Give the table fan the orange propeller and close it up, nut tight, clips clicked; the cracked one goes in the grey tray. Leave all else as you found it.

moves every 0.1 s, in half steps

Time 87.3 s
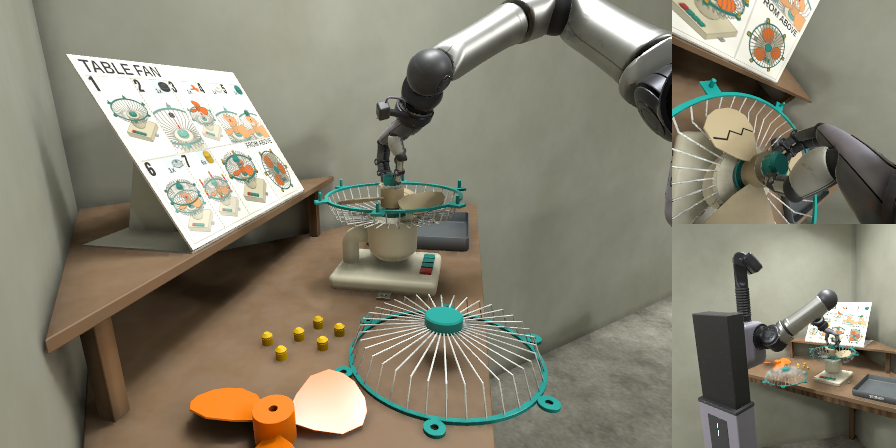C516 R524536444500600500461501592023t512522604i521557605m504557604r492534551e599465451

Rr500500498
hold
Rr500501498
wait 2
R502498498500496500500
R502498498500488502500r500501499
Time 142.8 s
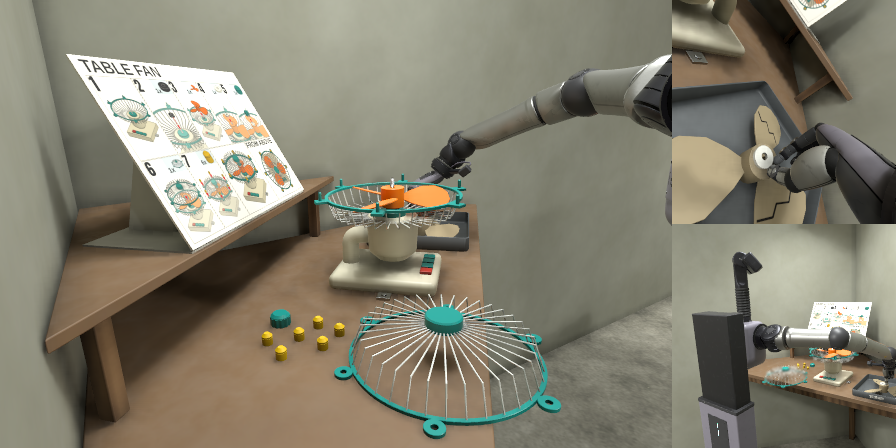C516 R552573516498600500401498512000t513532604i514548606m505536562r492534556e624502466

R499498482t501511496i502488495m500500498r500500497
R498498484t499499500i499501500m500500501r500500499
R498498484m500500501r500500501
R498498486t500496501
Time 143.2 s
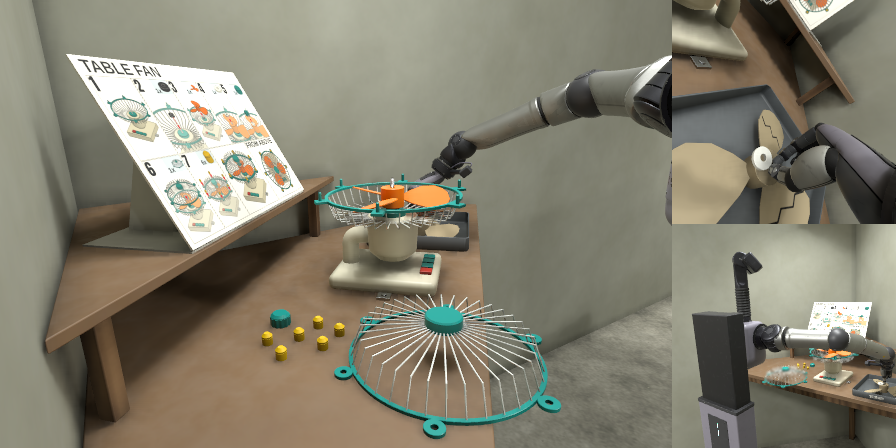C516 R551573513498600500401498512000t513533603i514546605m505536562r492534555e626503466

R500498490t500498501
R501498492
R501498496
hold
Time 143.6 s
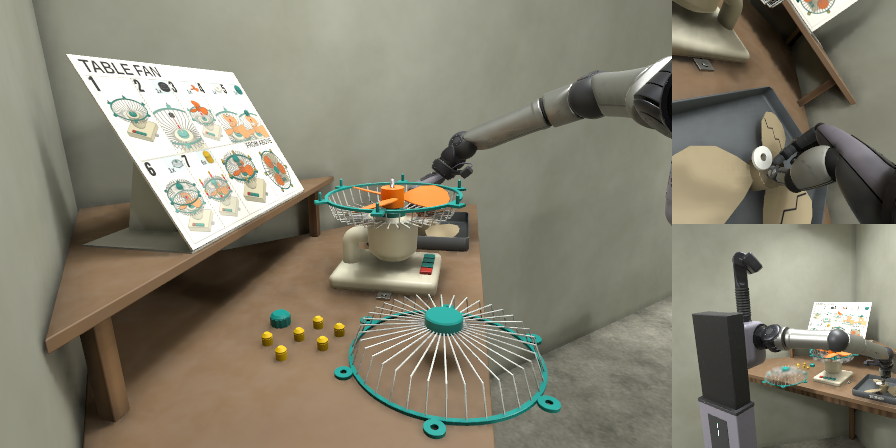C516 R551573512498600500401498512000t512531604i513548605m505536563r492534556e627503465

hold
R500496498t500491500i499509500
Rt500485500i499516500
R500492498
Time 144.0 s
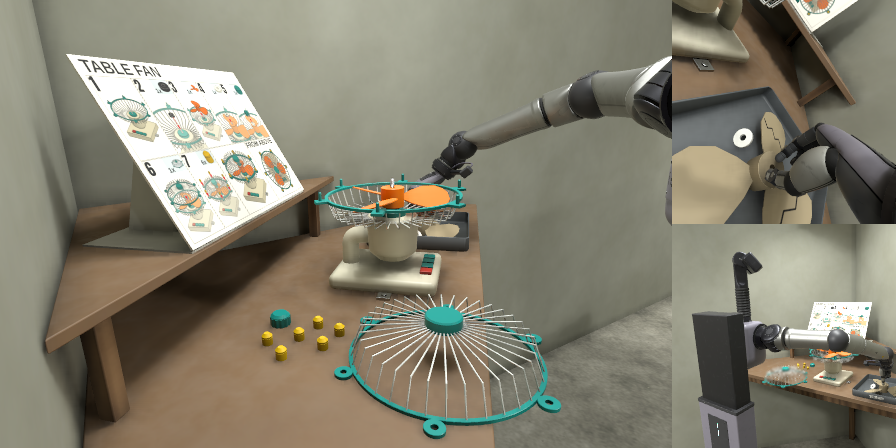C516 R551573512498600500401498512009t512524605i513555605m505536563r492534556e627503465

R499492496i500508500
R500492490
R503494481
R504496473
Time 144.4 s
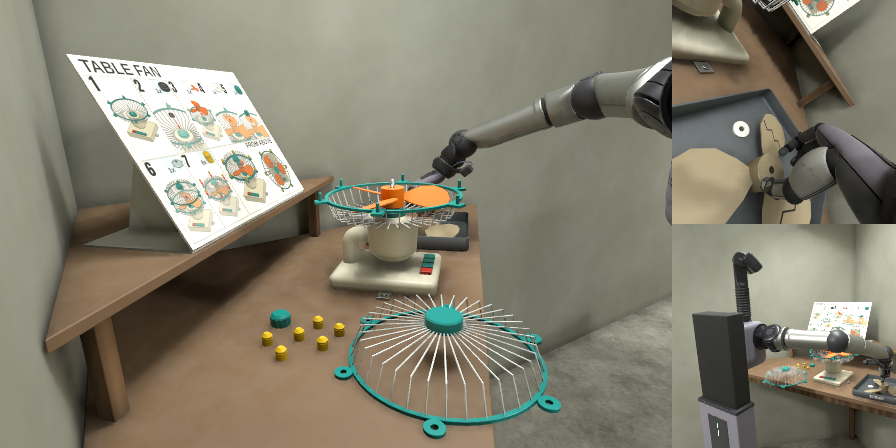C516 R551572511498600500401498512021t512516604i513563605m505536563r492534556e629504465

R503500469
R502504475
R500510486
R499510494
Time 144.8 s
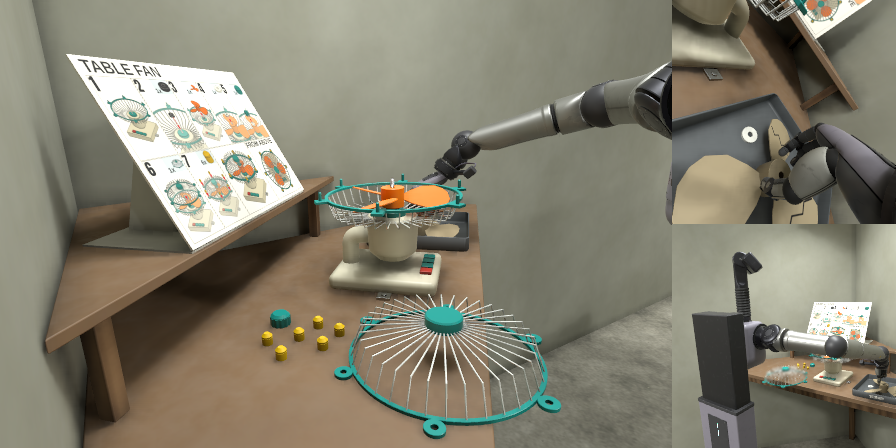C516 R552573507498600500401498512021t512516604i513563605m505536563r492534556e633508464

R500512498
hold
hold
hold
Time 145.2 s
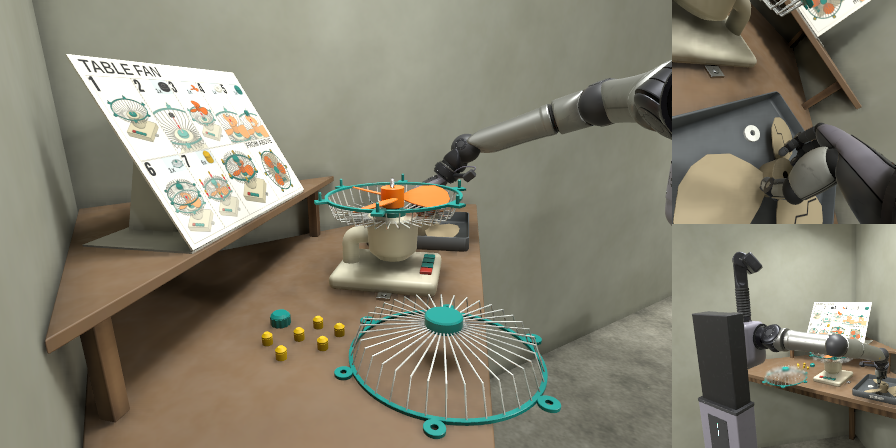C516 R552575507498600500401498512021t512516604i513563605m505536563r492534556e632507465

hold
Rt500506500i500495500
hold
Ri500495500
Rt500504500i500495500
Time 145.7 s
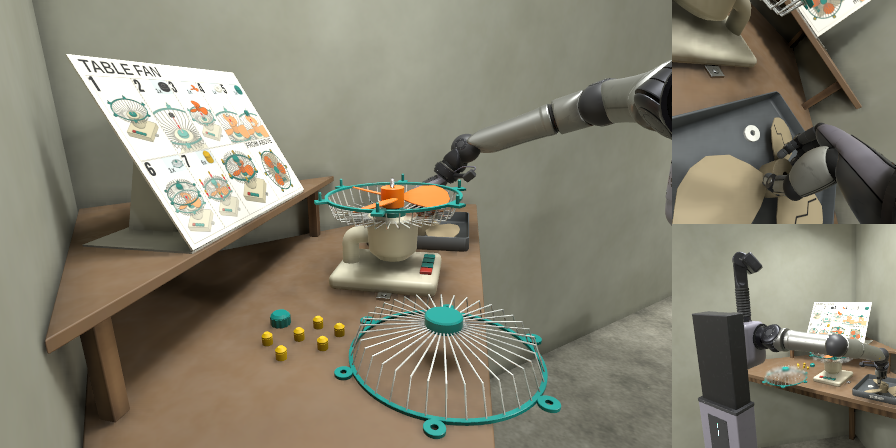C516 R552575507498600500401498512013t512522604i513558605m506536563r492534556e632507465

Rt500504500i500495500
Rt500504500i500495500
Rt500504500i500495500
Rt500504500i500495500
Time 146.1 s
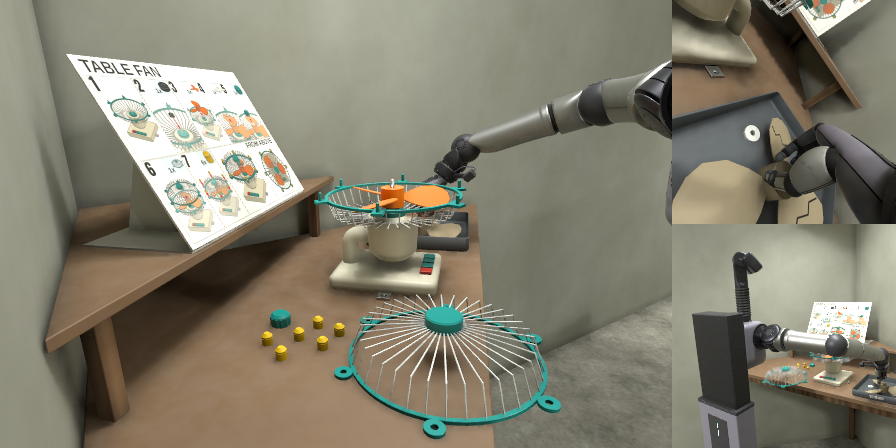C516 R552575507498600500401498512006t513526604i513553606m506536563r492534556e632507465

Rt500504500i501494500
Rt500504500i501494500
Rt500505500i501494500
Rt500505500i501494500
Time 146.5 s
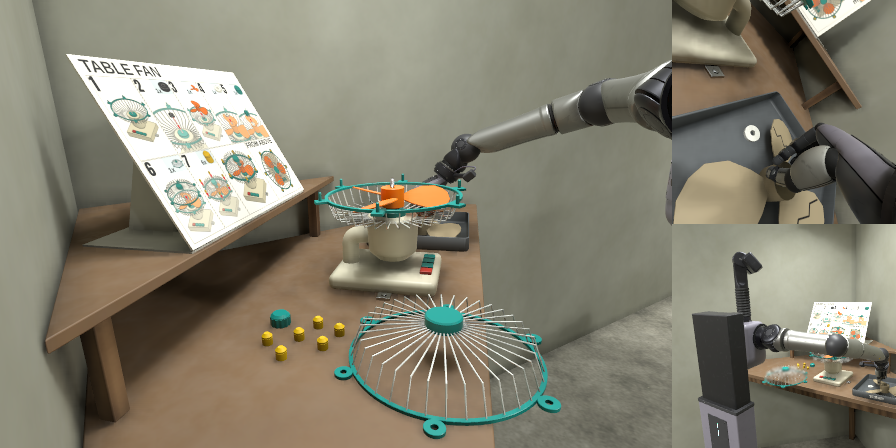C516 R552575507498600500401498512000t513531605i514546606m505536563r492534556e632507465

Rt500505500
Rt500505500i500496499
Rt500503499i500496499
Rt500507497i501493497m500500498r500500498
Ri501493498m500500497
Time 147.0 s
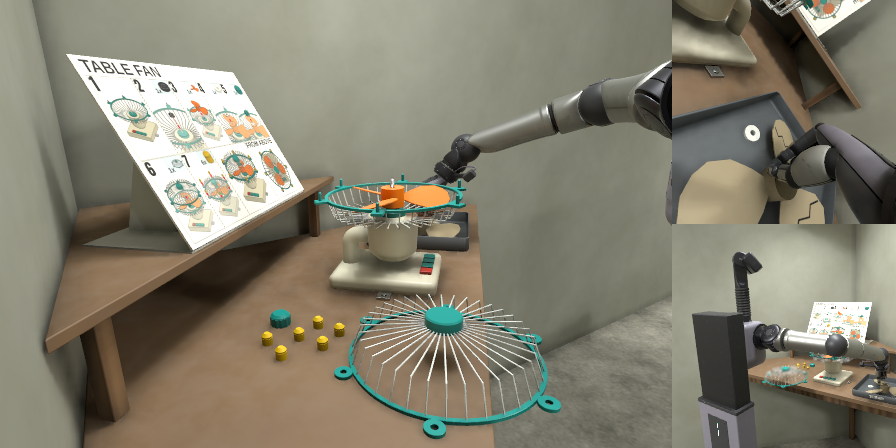C516 R552575507498600500401498512000t513534604i514542605m505536562r492534555e632507465

Rr500500497
Rm500500497
Rt501505499i501495498m500500497r500500498
Rr500501498
Rt500504499
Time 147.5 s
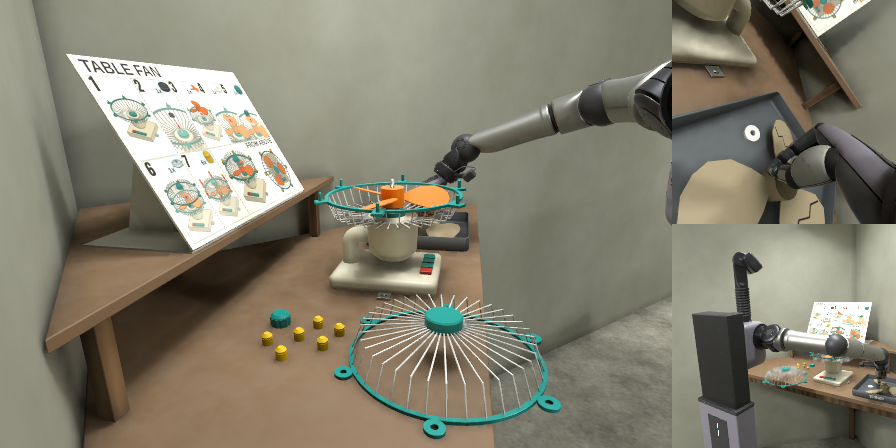C516 R552575507498600500401498512000t513534605i514542605m506537557r492534551e632507465

Ri501496499
hold
hold
hold
R483498478500496500500
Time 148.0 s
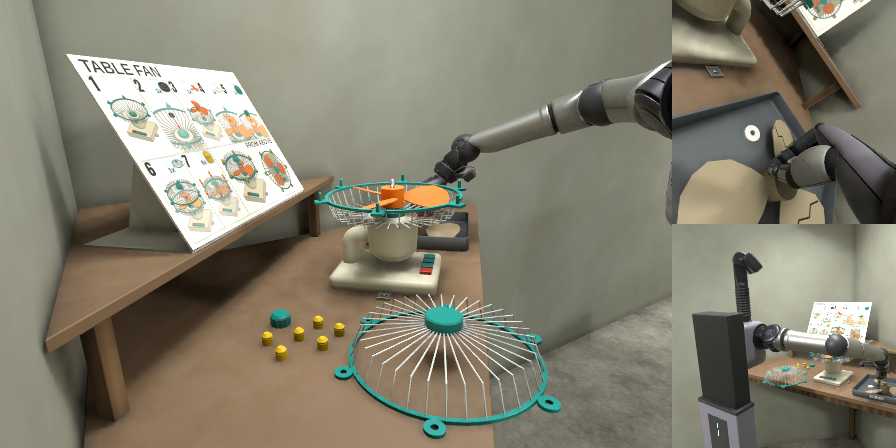C516 R552575507498600500401498512000t512534605i515542605m506536557r492535551e632507465

R466498461500490500500t500501499i500500499m500500501r500500501
R454498448500488500500t500496499i499506500m500500504r500499503
R456498450500488500500t500492500i498511501m500500505r500499504
R466498461500490500500i498511500
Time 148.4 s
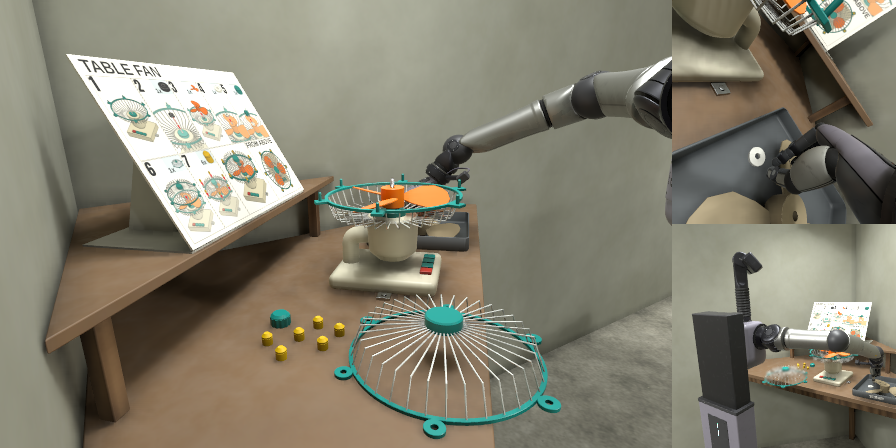C516 R545574501498600500400498507000t512530604i514544606m506536561r492534554e628503465

R475498469r500500502
R485498482500496502500t500499500
hold
Ri500501500
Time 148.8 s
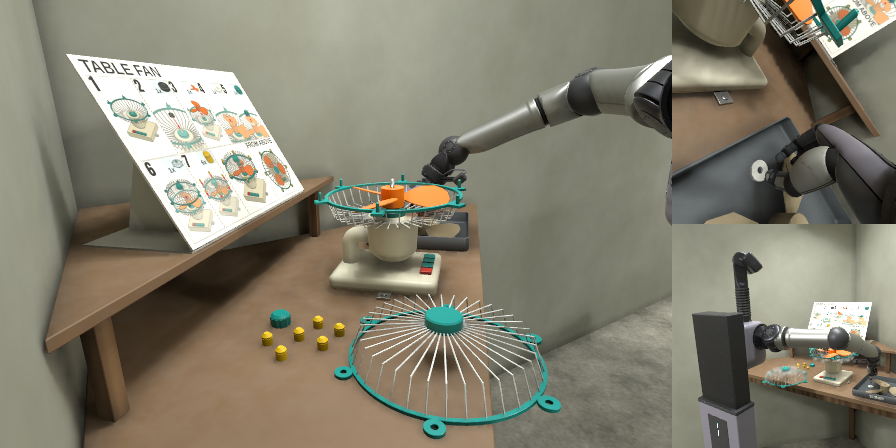C516 R542575497497600500400497503006t512526604i513553605m506537562r492534555e626502466

hold
hold
R500508498t500505500i500496500
R500520498
R500526498t500503500i500497500
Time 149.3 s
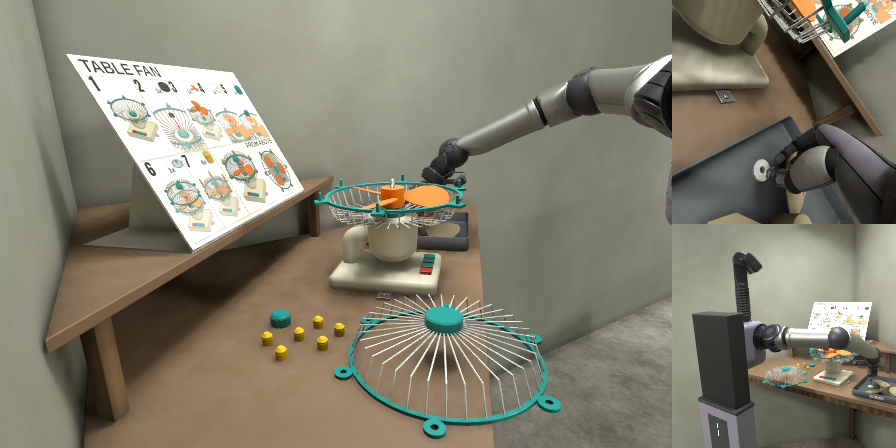C516 R542577497497600500400497503001t512530604i513550605m506537562r492534555e625501466

R500528498t501504499i501496499m500500499r500500499
R500522498t500501500i500499500m499500500r500499500
R500520498t500503499i500497499r500500499
Rt500504499i500496499m500500498r500500498
